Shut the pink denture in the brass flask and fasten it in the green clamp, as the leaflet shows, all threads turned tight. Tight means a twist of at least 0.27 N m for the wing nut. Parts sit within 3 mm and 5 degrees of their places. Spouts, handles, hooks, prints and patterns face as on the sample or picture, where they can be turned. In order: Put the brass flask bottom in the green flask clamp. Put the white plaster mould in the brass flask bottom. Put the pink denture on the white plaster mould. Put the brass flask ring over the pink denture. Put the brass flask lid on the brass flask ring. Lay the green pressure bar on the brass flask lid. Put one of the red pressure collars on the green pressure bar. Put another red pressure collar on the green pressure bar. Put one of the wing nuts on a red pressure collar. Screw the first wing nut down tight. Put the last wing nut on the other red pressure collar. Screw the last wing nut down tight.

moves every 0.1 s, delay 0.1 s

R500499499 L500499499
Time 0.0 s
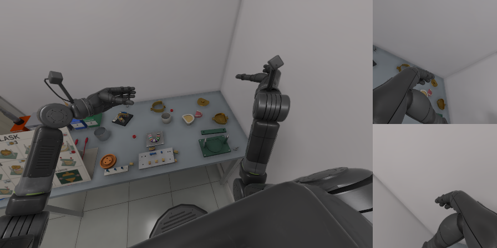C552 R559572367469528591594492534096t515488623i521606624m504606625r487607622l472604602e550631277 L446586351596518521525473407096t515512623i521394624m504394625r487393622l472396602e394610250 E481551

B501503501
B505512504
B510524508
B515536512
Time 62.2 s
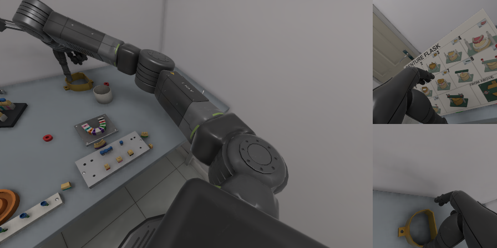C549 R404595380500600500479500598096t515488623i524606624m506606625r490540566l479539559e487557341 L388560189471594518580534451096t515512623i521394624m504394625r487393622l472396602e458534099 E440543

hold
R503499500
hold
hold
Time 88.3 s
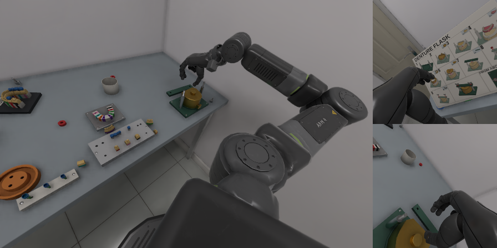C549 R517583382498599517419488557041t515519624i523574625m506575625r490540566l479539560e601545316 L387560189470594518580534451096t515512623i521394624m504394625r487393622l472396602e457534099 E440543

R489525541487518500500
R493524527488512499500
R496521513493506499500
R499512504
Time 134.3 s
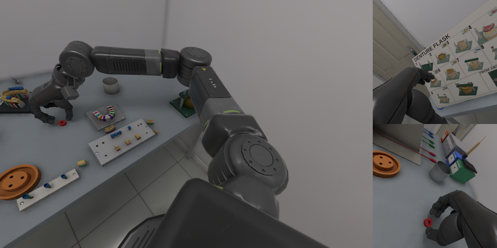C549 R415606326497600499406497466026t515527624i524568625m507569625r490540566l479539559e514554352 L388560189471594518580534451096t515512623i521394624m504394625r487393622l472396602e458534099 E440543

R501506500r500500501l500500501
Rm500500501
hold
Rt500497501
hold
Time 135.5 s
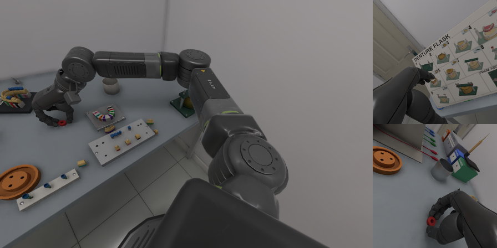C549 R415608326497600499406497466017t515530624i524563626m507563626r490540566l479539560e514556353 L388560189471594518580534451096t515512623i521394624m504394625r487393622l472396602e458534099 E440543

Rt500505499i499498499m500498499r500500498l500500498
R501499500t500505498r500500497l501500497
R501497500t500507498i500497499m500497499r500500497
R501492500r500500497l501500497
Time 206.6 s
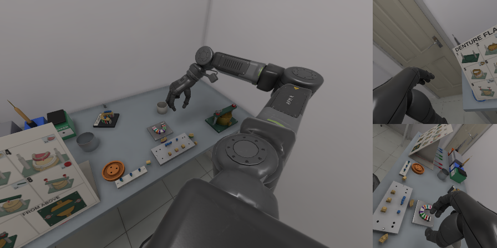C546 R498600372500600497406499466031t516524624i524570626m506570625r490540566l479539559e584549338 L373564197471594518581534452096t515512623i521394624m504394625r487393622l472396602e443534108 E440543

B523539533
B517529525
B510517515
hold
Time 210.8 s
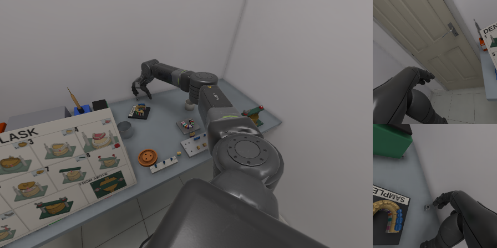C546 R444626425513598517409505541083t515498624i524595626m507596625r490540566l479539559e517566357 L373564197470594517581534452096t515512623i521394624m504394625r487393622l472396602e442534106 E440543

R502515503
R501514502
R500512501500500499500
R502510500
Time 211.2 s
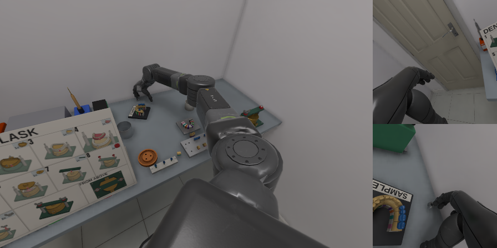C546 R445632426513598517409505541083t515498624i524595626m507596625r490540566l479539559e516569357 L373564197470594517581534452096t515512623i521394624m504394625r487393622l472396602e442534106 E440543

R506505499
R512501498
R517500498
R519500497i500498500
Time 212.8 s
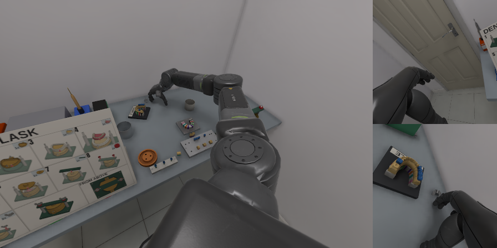C546 R468634423513598516409506541083t515498624i524595626m506596625r490540566l479539559e539566357 L373564197470594517581534452096t515512623i521394624m504394625r487393622l472396602e442534106 E440543

R515499497
R513497498
R508490498
R502481498500502500500
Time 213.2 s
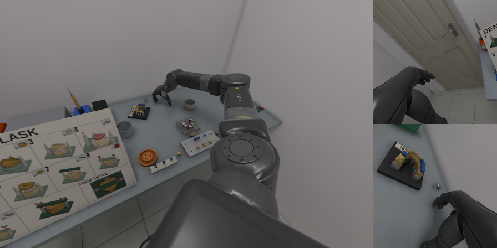C546 R474634422513598517409505541083t515498624i524596626m506596625r490540566l479539559e544564356 L373564197470594517581534452096t515512623i521394624m504394625r487393622l472396602e442534106 E440543

R496479499499511501500
R494483500499521502500t500503500i500498500m500497500
R492490501498528502500t500508500i500493500m500491500
R491495502498532503500t500512500i500489500m500488500
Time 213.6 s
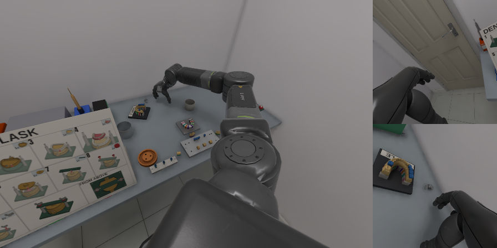C546 R473627422514598513418505557079t515500624i524594626m506594625r490540566l479539559e546562355 L373564197470594517581534452096t515512623i521394624m504394625r487393622l472396602e442534106 E440543

R492498503498534503500t500511500i500489500m500488500
R492499503499534504500t500511500i500489500m500488500
R492498503500534504500t500510500i500489500m500488500
R492498503500534504500t500510500i500488500m500490500
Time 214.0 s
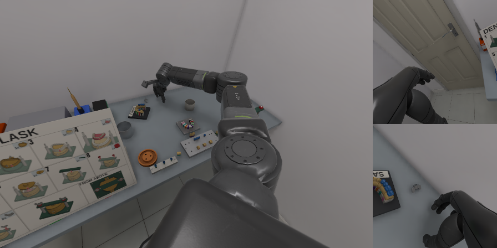C546 R470626423513599504452503587050t515514625i524580626m506578625r490540566l479539559e541563357 L373564197470594517581534452096t515512623i521394624m504394625r487393622l472396602e442534106 E440543

R492498502501534504500t500509500i500494500m500495500e476503503
R493499502501534504500t500503500i500495500m500497500e473502503
R493499502501534503500t500503500e470503502
R493499502501534503500t501505499i500495499m500496499e468504500
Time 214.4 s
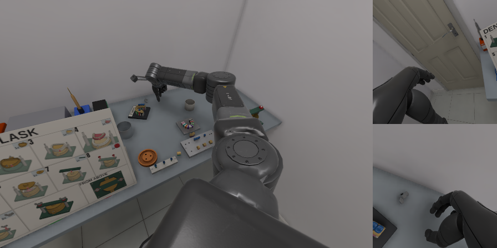C546 R467626424508600499496501600033t515522625i524570626m506570625r490540566l479539559e532565358 L373564197470594517581534452096t515512623i521394624m504394625r487393622l472396602e442534106 E440543

R493499501502534503500t500502500i500500499m500499500
R493498502503534503500i500501500m500501500
R494499501503532503500
R494499501503529502500
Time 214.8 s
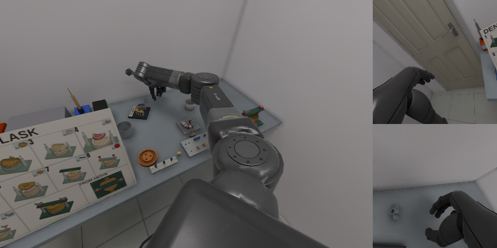C546 R464626425504600499542499591030t515524624i524569625m506569625r490540566l479539559e519566358 L373564197470594517581534452096t515512623i521394624m504394625r487393622l472396602e442534106 E440543

R495499500502522501500
R497499500501515500500
R499499500501507500500
hold
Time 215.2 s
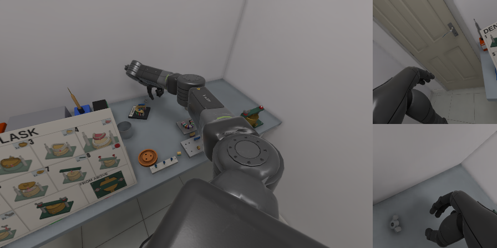C546 R463626425502600501566498575030t515524625i524569625m506570625r490540566l479539559e507568355 L373564197471594517581534452096t515512623i521394624m504394625r487393622l472396602e442534106 E440543

hold
R501499500500500500500
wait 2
R497499501502496499500t500506500i500495500m500496500
R492499503504492498500
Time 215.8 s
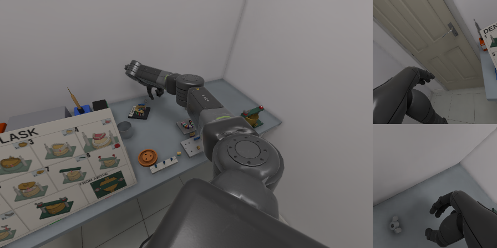C546 R463626425502600501566498575030t515524625i524569625m506570625r490540566l479539559e506568355 L373564197471594517581534452096t515512623i521394624m504394625r487393622l472396602e442534106 E440543

R486500506507486496500t500506500i500494500m500496500
R481500508510481494500m500496500
R478500509512476493500t501508498i499496499m500496499
R478501509514474494500t500501500i500499500m500499500e507500502
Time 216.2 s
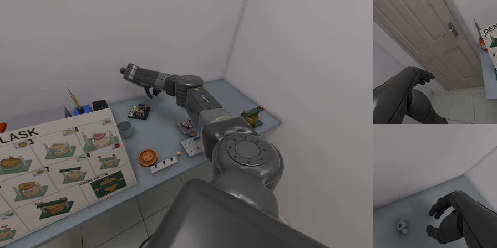C546 R458626428506599511552488585018t515531625i524563626m506565625r490540566l479539559e505569355 L373564197470594517581534452096t515512623i521394624m504394625r487393622l472396602e442534106 E440543

R478501508514475496500m500499500
R480502506513477497500t499497501
R485505503510482498500
R491509502507488499500
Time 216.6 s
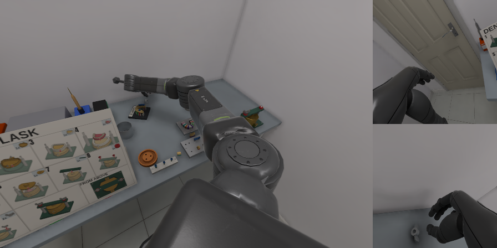C546 R449627432506595531519468593015t515532624i524562626m506562625r490540566l479539559e508569356 L373564197470594517581534452096t515512623i521394624m504394625r487393622l472396602e442534106 E440543

R495510501
R498510499
R498506499
R497502499
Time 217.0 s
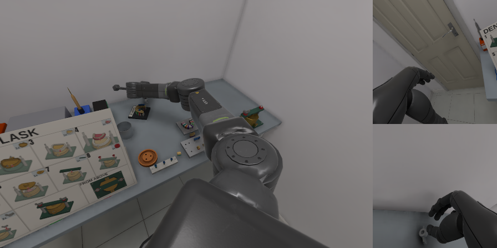C546 R446631433504593537509463592015t515532625i524562626m506562625r490540566l479539559e509572355 L373564197471594517581534452096t515512623i521394624m504394625r487393622l472396602e442534106 E440543

R496501499
R495501499t500498500
R495501499
R495501499t500498500
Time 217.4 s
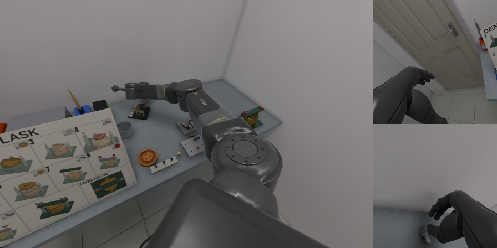C546 R444631432504593537509463592014t515533624i524562626m506562625r490540566l479539559e507573355 L373564197470594517581534452096t515512623i521394624m504394625r487393622l472396602e442534106 E440543

R496500499
R495499499
R495500499
R495500499
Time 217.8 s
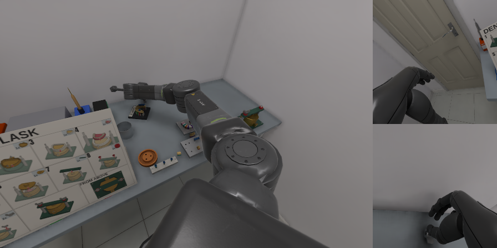C546 R442632432504593537509463592015t515532624i524562626m506562625r490540566l479539559e505573354 L373564197470594517581534452096t515512623i521394624m504394625r487393622l472396602e442534106 E440543

R496500499
R495500499
R495501499
R496501499
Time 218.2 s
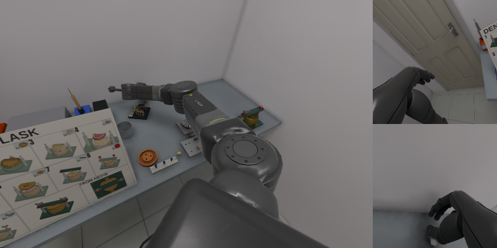C546 R440632432504593537509463592016t515531624i524562626m506562625r490540566l479539559e502574353 L373564197471594517581534452096t515512623i521394624m504394625r487393622l472396602e442534106 E440543

R498496499
R500490499
R503485497
R505482495
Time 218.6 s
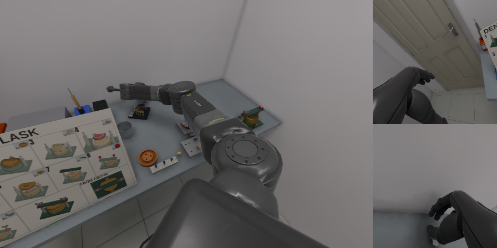C546 R439631431504593537509463592016t515531624i524562626m506562625r490540566l479539559e502573353 L373564197471594517581534452096t515512623i521394624m504394625r487393622l472396602e442534106 E440543

R505483494
R504486495
R503492496
hold
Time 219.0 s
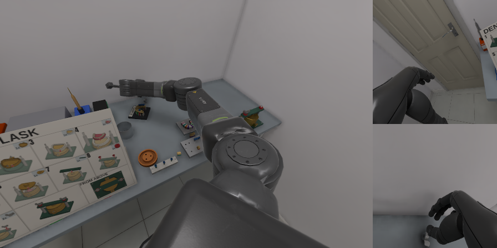C546 R440625430504593537509463592016t515531624i524562626m506562625r490540566l479539559e506571355 L373564197470594517581534452096t515512623i521394624m504394625r487393622l472396602e442534106 E440543

hold
hold
R501501501497501502500t500498500i500503500m500503501
R503503503494502505500
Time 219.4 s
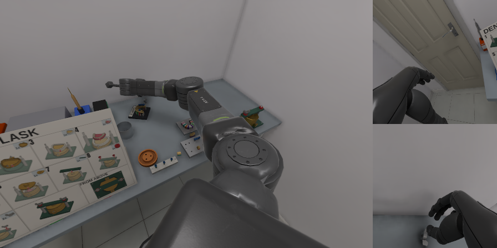C546 R441625429504593537509463592016t515531624i524562626m506562625r490540566l479539559e507570355 L373564197471594517581534452096t515512623i521394624m504394625r487393622l472396602e442534106 E440543

R507507507489505508500i500502500m500502500e501497501
R510510509485507510500
R510511509485507509500
R507511506488505508500
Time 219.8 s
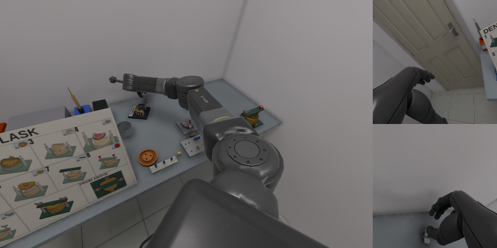C546 R443627431496597524518477596020t515529624i524565626m506565625r490540566l479539559e507569355 L373564197471594517581534452096t515512623i521394624m504394625r487393622l472396602e442534106 E440543

R504511503493503505500
R502510501
R499506500
R497502499
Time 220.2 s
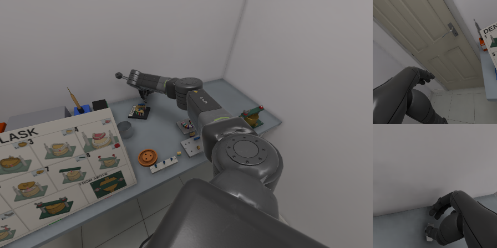C546 R445632432490599513524490596020t515529624i524565626m506565625r490540566l479539559e506571355 L373564197470594517581534452096t515512623i521394624m504394625r487393622l472396602e442534106 E440543

R496500499
R496500499
R496500499
R496500499
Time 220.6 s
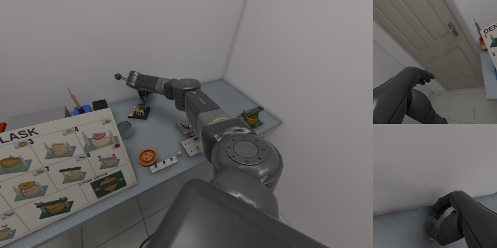C546 R443633432490599513524490596021t515529624i524565626m506565625r490540566l479539559e504572354 L373564197470594517581534452096t515512623i521394624m504394625r487393622l472396602e442534106 E440543

R496501500
R496501500
R496501499
R496502499
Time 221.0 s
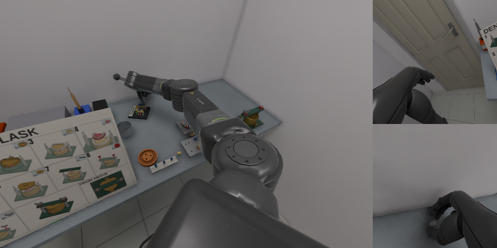C546 R441633432490599513524489596021t515529624i524565626m506565625r490540566l479539559e502572353 L373564197471594517581534452096t515512623i521394624m504394625r487393622l472396602e442534106 E440543

R497502499
R498501499
R499496499
R500490499
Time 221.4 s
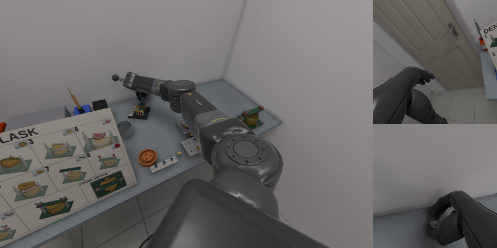C546 R440634431490599513524489596021t515529624i524565626m506565625r490540566l479539559e500572353 L373564197471594517581534452096t515512623i521394624m504394625r487393622l472396602e442534106 E440543

R501482498
R503479497
R504479496
R503483496
